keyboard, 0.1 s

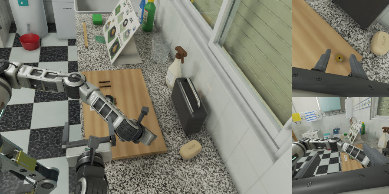R -101 570 442, -19 7 98, 98 -8 20, 110. L 108 823 613, 45 73 51, 75 1 -66, 49. Base. Camera 1798, 8 70 71, 99 -11 0

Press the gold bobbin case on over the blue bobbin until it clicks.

L> d1 f5 q1
